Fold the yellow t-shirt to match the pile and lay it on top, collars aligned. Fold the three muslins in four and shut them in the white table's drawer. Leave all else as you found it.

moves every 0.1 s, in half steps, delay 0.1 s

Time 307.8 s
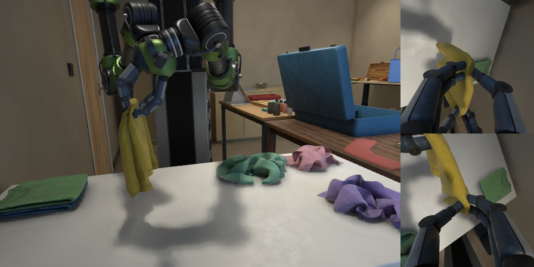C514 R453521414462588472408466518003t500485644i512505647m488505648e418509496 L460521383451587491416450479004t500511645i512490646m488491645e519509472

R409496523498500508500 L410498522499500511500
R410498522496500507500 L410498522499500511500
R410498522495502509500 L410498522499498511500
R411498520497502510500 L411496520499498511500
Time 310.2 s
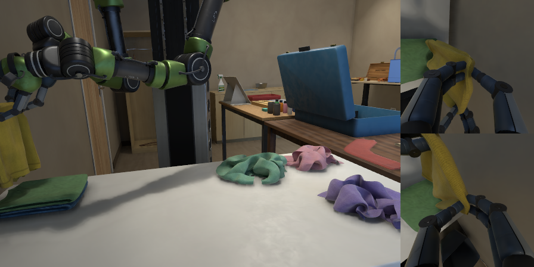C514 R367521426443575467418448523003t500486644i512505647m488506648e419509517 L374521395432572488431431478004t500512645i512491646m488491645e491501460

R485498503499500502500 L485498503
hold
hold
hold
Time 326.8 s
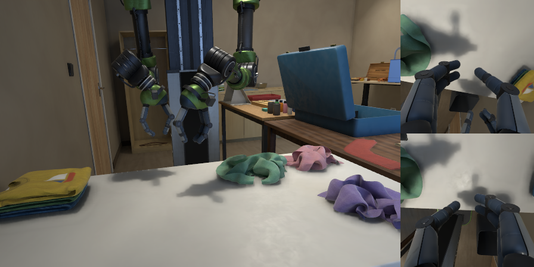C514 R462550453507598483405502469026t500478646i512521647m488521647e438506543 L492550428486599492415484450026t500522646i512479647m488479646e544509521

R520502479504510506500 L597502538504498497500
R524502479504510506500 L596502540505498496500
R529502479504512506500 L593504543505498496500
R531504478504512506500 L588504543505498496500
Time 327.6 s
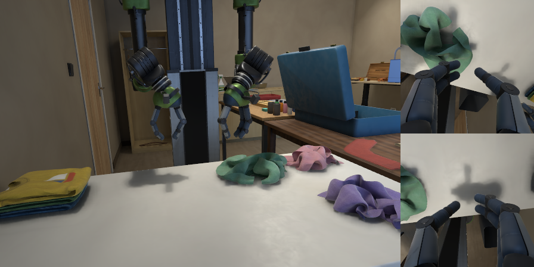C514 R472551445496599488402494482026t500478646i512521647m488521647e435509532 L524552442490599497416489447026t500522646i512479647m488479646e548510538

R548508477503508511500 L536508543503490495500
R554510478503502513500 L527510543503486495500
R562512480502500514500 L521514547503482495500
R572516483502498514500 L517516549503480495500
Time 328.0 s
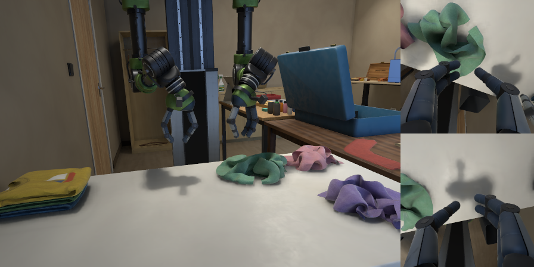C514 R480553440488599490402487486026t500478646i512521647m488521647e436510523 L530553450492600498419493441026t500522646i512479647m488479646e548509546

R580518485502496514500 L514520552502478496500
R588522486500496513500 L512524556500478496500
R594524487500496513500 L508526558500480496500
R598526489501496512500 L506528559502480496500
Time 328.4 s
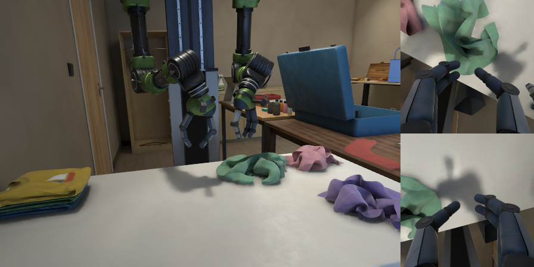C514 R495557437479597491404478484026t500478646i512521647m488521647e442510513 L533557459495600498428495431026t500522646i512479647m488479646e548506557

R601526491501496512500 L502528557502482496500
R601526491501496512500 L500530558502482496500
R602526494501498512500 L498530557502482496500
R599526495502498510500 L496530556502482496500
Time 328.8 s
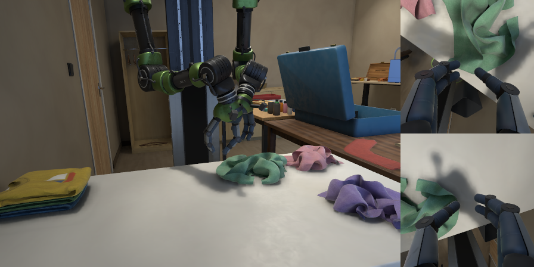C514 R513562435471595491406470482026t500478646i512521647m488521647e452507502 L534563469497600499436498423026t500522646i512479647m488479646e549503568

R598526496502498510500 L494530555500484496500
R594526496502498510500 L491528554499486497500
R585522496501498507500 L491526549501488498500
R557514498500498504500 L493516532501492498500
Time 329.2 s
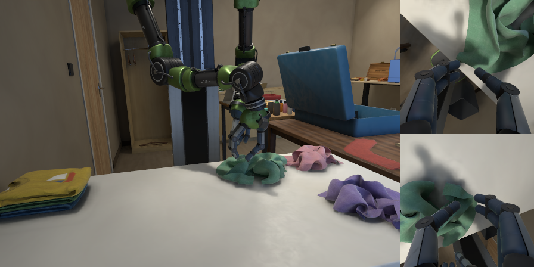C514 R530567434464593492409463480026t500478646i512521647m488521647e467502492 L533568479500600499444499417026t500522646i512479647m488479646e554498577

L496508516
hold
hold
hold
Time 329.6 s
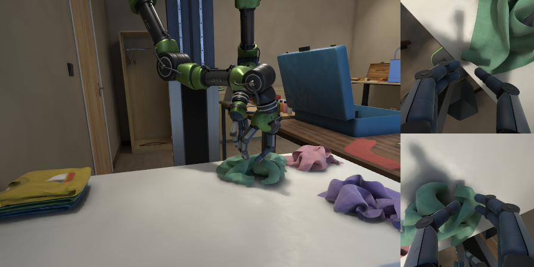C514 R536569434463592492410462480026t500478646i512521647m488521647e474498489 L532570481500600500446500416026t500522646i512479647m488479646e557496579

hold
hold
hold
R497500501
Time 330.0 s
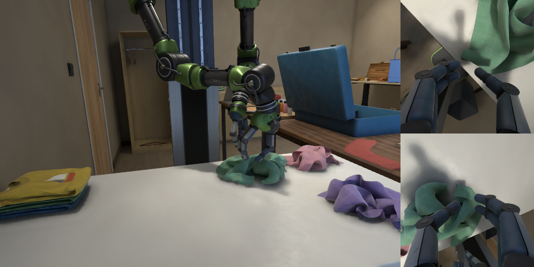C514 R536569434463593492410462480026t500478646i512521647m488521647e474498489 L532570481500600500446500416026t500522646i512479647m488479646e557496579

hold
hold
hold
hold
R498508504e499512502 L497508501e500510500
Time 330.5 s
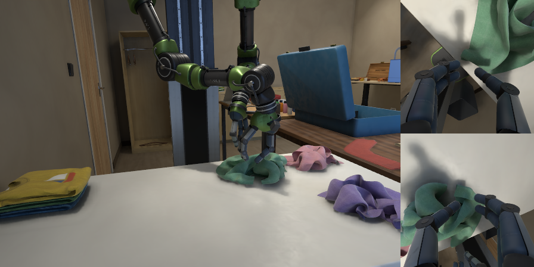C514 R535569434463593492410462480026t500478646i512521647m488521647e474498489 L532570481500600500446500416026t500522646i512479647m488479646e557496579

R498524504e499526502 L496524503e500524500
R496538503e499540502 L496538503e499540502
R497538501e500542500 L499540502e499542502
R498526499e500532500 L499528502e499530502
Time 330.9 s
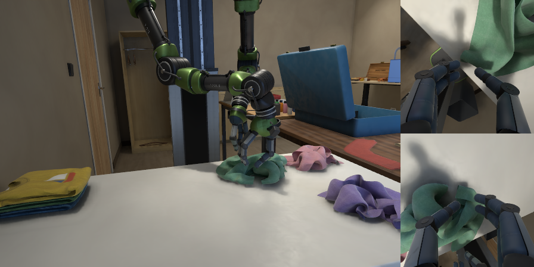C514 R535574434463593492410462480026t500478646i512521647m488521647e474502489 L532575481500600500446500416026t500522646i512479647m488479646e557500579

hold
R499502502
hold
hold
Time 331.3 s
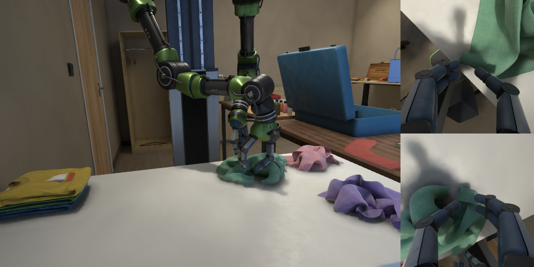C514 R536576434463593492410462480026t500478646i512521647m488521647e474506489 L532577481500600500446500416026t500522646i512479647m488479646e557504580

R503500499497506505500 L497502501
R509502496496514512500 L495504502
R512504495495520518500 L493508501500498500500
R509506496494522520500 L493510501
